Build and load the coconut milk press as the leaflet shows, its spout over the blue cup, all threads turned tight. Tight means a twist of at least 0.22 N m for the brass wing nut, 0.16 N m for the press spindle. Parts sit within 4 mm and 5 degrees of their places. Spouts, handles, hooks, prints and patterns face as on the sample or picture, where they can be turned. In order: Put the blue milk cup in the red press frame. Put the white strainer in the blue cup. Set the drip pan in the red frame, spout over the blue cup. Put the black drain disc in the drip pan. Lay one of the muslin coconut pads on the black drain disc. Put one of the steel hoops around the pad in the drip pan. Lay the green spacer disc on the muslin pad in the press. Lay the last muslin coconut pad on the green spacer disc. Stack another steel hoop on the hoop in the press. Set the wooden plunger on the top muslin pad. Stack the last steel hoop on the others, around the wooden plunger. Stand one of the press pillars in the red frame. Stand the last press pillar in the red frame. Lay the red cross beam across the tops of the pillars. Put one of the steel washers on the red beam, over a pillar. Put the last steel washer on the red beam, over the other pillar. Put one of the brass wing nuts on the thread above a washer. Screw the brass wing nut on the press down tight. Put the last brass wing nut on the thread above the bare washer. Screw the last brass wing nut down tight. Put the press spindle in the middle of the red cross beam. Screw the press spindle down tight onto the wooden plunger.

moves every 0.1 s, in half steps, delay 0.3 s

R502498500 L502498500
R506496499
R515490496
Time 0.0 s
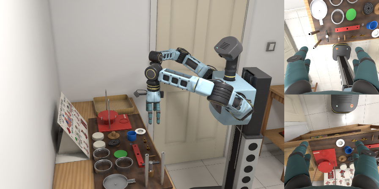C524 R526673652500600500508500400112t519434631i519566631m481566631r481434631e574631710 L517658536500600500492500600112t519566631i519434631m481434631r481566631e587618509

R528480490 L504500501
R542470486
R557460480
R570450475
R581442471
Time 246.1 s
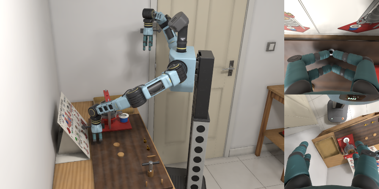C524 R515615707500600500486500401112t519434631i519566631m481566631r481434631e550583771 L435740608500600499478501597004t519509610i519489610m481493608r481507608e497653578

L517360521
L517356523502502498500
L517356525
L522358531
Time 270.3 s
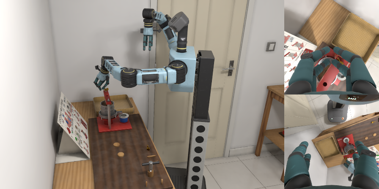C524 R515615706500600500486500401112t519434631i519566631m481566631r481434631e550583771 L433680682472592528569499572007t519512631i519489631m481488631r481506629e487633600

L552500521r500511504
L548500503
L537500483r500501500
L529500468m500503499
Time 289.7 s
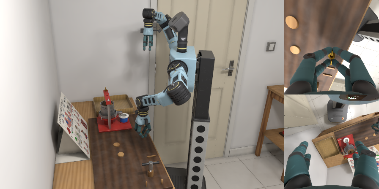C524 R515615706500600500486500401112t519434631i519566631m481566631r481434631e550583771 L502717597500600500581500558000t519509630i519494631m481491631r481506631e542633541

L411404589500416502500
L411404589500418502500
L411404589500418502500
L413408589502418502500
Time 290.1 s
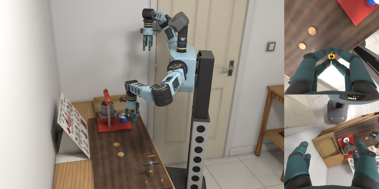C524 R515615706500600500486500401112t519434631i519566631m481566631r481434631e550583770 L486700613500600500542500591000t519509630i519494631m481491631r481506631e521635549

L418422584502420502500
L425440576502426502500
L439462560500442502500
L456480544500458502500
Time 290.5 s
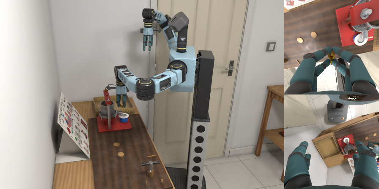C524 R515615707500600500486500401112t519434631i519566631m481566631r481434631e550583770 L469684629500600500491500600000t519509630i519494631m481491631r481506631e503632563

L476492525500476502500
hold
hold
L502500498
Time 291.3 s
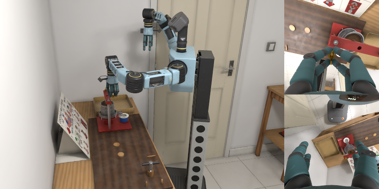C524 R515615707500600500486500401112t519434631i519566631m481566631r481434631e550583771 L458677640500600499456500590000t519509630i519494631m481491631r481506631e495630574

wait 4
L498500500500498500500
L494502499500496500500
L486504500500494500500
L478506499500494500500e493498509
L474508498500492500500e492498511
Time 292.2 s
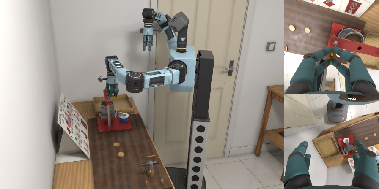C524 R515615707500600500486500401112t519434631i519566631m481566631r481434631e550583771 L457677640500600499455500589000t519509630i519494631m481491631r481506631e495631574

L474508498502492500500e492500511
L480504499e495500509
L488502500500496502500
L494500499
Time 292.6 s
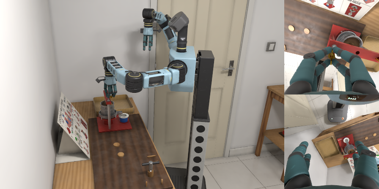C524 R515615707500600500486500401112t519434631i519566631m481566631r481434631e550583771 L453679640500600499451501587000t519509630i519494631m481491631r481506631e494630576

hold
hold
hold
hold
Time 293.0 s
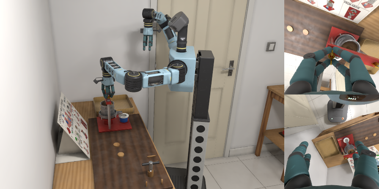C524 R515615707500600500486500401112t519434631i519566631m481566631r481434631e550583771 L451679640500600500449500586000t519509630i519494631m481491631r481506631e494630577

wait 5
L504500501
L504502501
L504504501
L504504501
L502504500
L502506500
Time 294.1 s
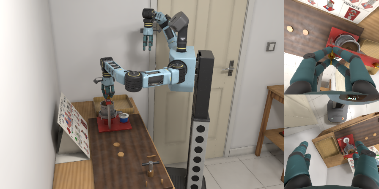C524 R515615707500600500486500401112t519434631i519566631m481566631r481434631e550583771 L451680640500600500449500586000t519509630i519494631m481491631r481506631e494631577

L502508500
L502508498
L502508498
hold
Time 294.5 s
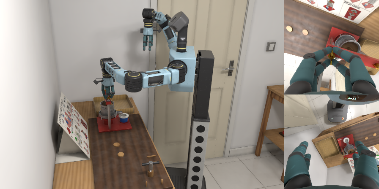C524 R515615707500600500486500401112t519434631i519566631m481566631r481434631e550583771 L451681640500600500449500586000t519509630i519494631m481491631r481506631e494631577

L504502501
hold
hold
hold
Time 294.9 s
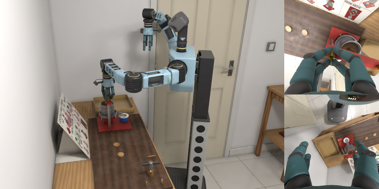C524 R515615707500600500486500401112t519434631i519566631m481566631r481434631e550583771 L451682640500600500449500586000t519509630i519494631m481491630r481506631e494632577

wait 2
L502498498
Li500510495r500488494
L504498499500528500500t500497499i500505498m500505498r500494498
L504496499500572500500t500501500i500499500m500499500r500501500
L504494501500610500500t500502500i500498500m500498500r500501500
L504496501500626500500
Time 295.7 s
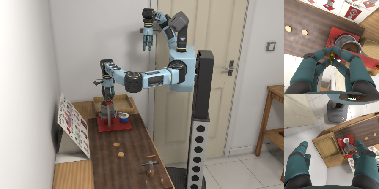C524 R515615707500600500486500401112t519434631i519566631m481566631r481434631e550583771 L451682640500600500453500588000t519509630i519494631m481491630r481507631e494632577

L504498501500630500500m500499500r500499499
L504498501500630500500t500499500i500501499
L502498500500604500500i500502499
L502498498500560500500
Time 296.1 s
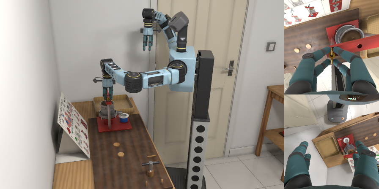C524 R515615707500600500486500401112t519434631i519566631m481566631r481434631e550583771 L451682640500600500523500597004t519511630i519490631m481490630r481510632e494632577

Li500503499r500497499
hold
Li500503499r500496498
Li500503499
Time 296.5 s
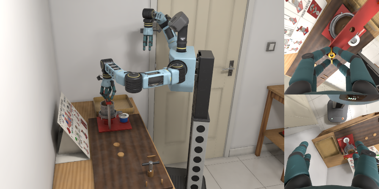C524 R515615707500600500486500401112t519434631i519566631m481566631r481434631e550583771 L451682640500600500564500577003t519510630i519490631m481490630r481510632e494632577

L502498500i500503499
L502486500505500505500i500503499
L504474501511500512500i500503499r500496499
L506466497519500523500
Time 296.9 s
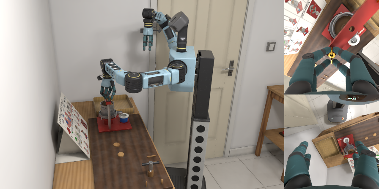C524 R515615707500600500486500401112t519434631i519566631m481566631r481434631e550583771 L451682640500600500564500577002t519510630i519491631m481490630r481509631e494632577

L509468493526500532500r500497499
L502478486529500536500i500498500r500502500
L495486479529500536500t500501500i500496500r500505500
L481498477524500528500i500495501m500499501r500505501
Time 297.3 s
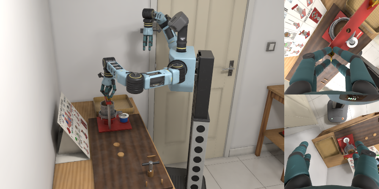C524 R515615707500600500486500401112t519434631i519566631m481566631r481434631e550583771 L451677640488599510564500577000t519510630i519494630m481490630r481506630e498631570

L470508480516500518500t500501501
L465516491509500509500
L465520505
L473516521
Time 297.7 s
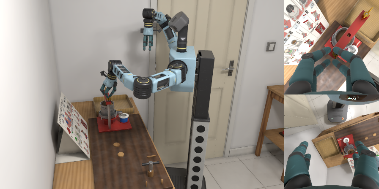C524 R515615706500600500486500401112t519434631i519566631m481566631r481434631e550583771 L448676637470592525564500577005t519511631i519490631m481489631r481510631e506633560

L485510534
L502502543e476494525
L518500549
L532500549r500505502
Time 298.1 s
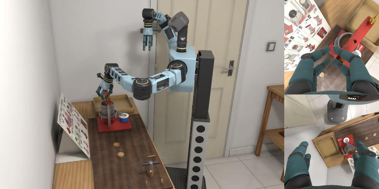C524 R515615707500600500486500401112t519434631i519566631m481566631r481434631e550583771 L442679639469591526564500577006t519511631i519489631m481489631r481511631e504635563

L542500544r500508503
L548500531r500510504
L549500513r500509503
L542500492r500502501
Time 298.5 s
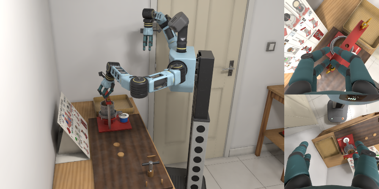C524 R515615706500600500486500401112t519434631i519566631m481566631r481434631e550583771 L446679647469591526564500577006t519511631i519489631m481489631r481507630e501634566

L534500476m500502499r500499499
L521502463
L507502452m500500499r500498499
L487502448m500498500
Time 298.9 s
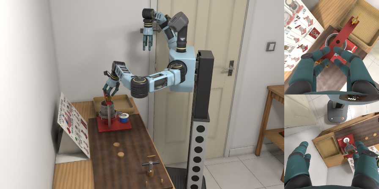C524 R515615707500600500486500401112t519434631i519566631m481566631r481434631e550583771 L453679648468591526564500577006t519511631i519489631m481489631r481514632e503634564

L471500450m500496501
L459500460
L455500474m500493503
L459500492
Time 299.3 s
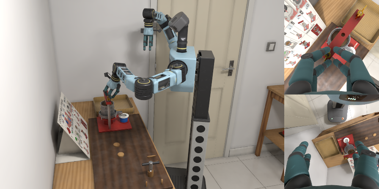C524 R516615707500600500486500401112t519434631i519566631m481566631r481434631e550583771 L452679640469591526564500577006t519511631i519489631m481493629r481512631e507634559

L466498510m500498501
L474498527m500501500
L485498538r500498500
L501500549
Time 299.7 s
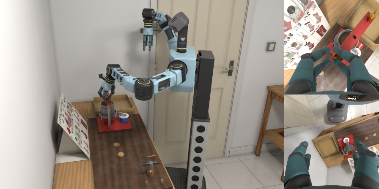C524 R515615706500600500486500401112t519434631i519566631m481566631r481434631e550583771 L444679637469591526564499577006t519511631i519489631m481487632r481513631e506634560

L519500553
L536500549r500506502
L547500541r500509503
L551500527r500510504
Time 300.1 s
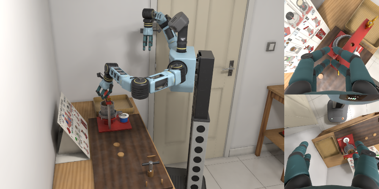C524 R515615706500600500486500401112t519434631i519566631m481566631r481434631e550583770 L443679644469591526564500577006t519511631i519489631m481488631r481504629e501634565

L547498509r500508503
L538498487r500502501
L532500472r500499499
L518502458m500503499
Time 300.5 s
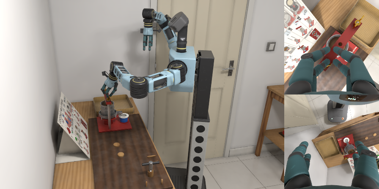C524 R515615707500600500486500401112t519434631i519566631m481566631r481434631e550583771 L450679649468591526564500577006t519511631i519489631m481486632r481513632e501635566

L501502450r500498499
L483502449m500498501
L468502453m500495501
L459502464m500494502
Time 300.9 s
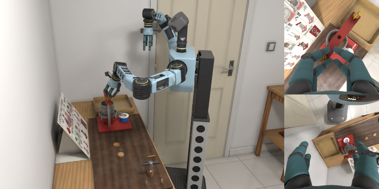C524 R516615707500600500486500401112t519434631i519566631m481566631r481434631e550583771 L454679643468591526564500577006t519511631i519489631m481493630r481512631e506635561

L455500478m500493502e495494503
L460500499
L468498516m500499500
L480498532r500497499
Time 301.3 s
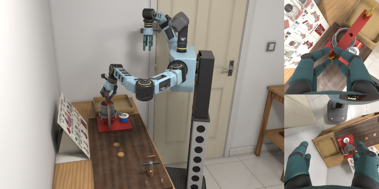C524 R515615706500600500486500401112t519434631i519566631m481566631r481434631e550583771 L447680636469591527564499577006t519511631i519489631m481489631r481513631e507634559

L490498543m500501500
L507498549
L523498554r500504502
L540500548r500507503
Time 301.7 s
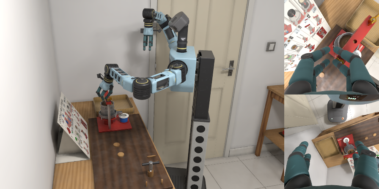C524 R515615706500600500486500401112t519434631i519566631m481566631r481434631e550583771 L442680640469591526564500577006t519511631i519489631m481488631r481508629e503634563

L549500539r500509504
L552500521r500510504
L546498502r500505502
L537500483r500501500
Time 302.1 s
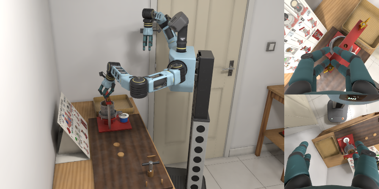C524 R515615707500600500486500401112t519434631i519566631m481566631r481434631e550583771 L447680648469591526564500577006t519511631i519489631m481488631r481509630e501634566

L527500467m500503499r500498499
L512502455m500502499
L495502449
L479502449m500497501
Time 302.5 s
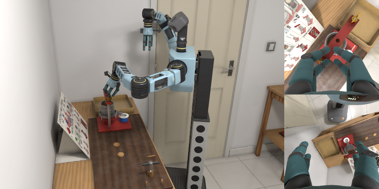C524 R515615707500600500486500401112t519434631i519566631m481566631r481434631e550583771 L453679647468591526564500577006t519511631i519489631m481490631r481513632e503634563

L464502455m500495502
L456500468m500494503
L456500484m500493503
L463498505m500497501
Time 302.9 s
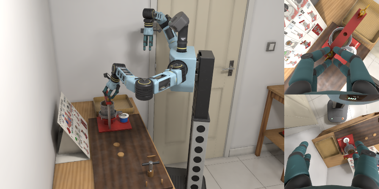C524 R515615707500600500486500401112t519434631i519566631m481566631r481434631e550583771 L451680638469591527564500577006t519511631i519489631m481493629r481512631e508634559

L469498520m500500499
L481498536m500501499r500497499
L496500546
L515500553e479492523
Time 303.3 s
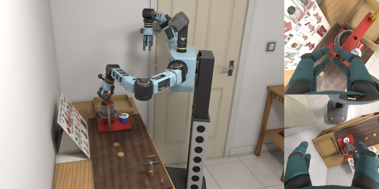C524 R515615706500600500486500401112t519434631i519566631m481566631r481434631e550583771 L443680637469591526564499577006t519511631i519489631m481487632r481512631e505635561

L529500550r500505502e483494520
L542500544r500508503
L550500533r500510504
L548500515r500510504
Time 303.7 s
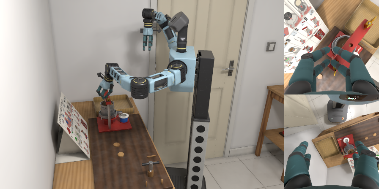C524 R515615706500600500486500401112t519434631i519566631m481566631r481434631e550583771 L444680645469591526564500577006t519511631i519489631m481488631r481504628e501634566

L543498496r500503501
L533500478r500499500
L525500465m500503499
L509502453m500502500
